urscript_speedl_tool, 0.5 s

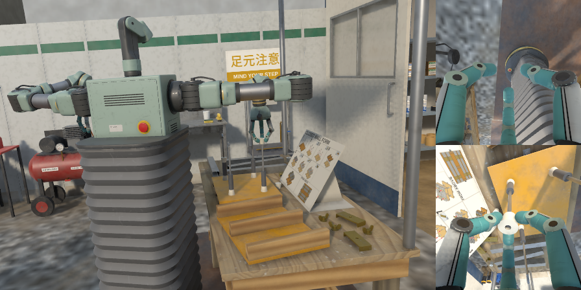R 176 293 1447, 4 100 5, -78 0 62, 23, tips 0 -18 146, 17 10 146, -18 11 146. L -652 223 1632, 0 100 0, 72 0 69, 41, tips 0 28 146, 25 -14 147, -25 -14 147. Base. Camera 537, -1 21 98, 100 7 0

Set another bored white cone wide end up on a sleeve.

speedl(in_tool([0.001, -0.018, 0.116, -0.88, 0.03, 0.01]), a=5) # right
rq_move(208) # right
set_thumb([0.000, -0.005, 0.001]) # right
set_index([0.004, 0.002, 0.001]) # right
set_middle([-0.004, 0.003, 0.001]) # right
speedl(in_tool([-0.001, 0.000, -0.001, 0.00, 0.00, 0.00]), a=5) # left
rq_move(182) # left
set_thumb([0.000, 0.000, 0.000]) # left
set_index([0.000, 0.000, 0.000]) # left
set_middle([0.000, 0.000, 0.000]) # left
set_base([0.000, 0.000, 0.000])
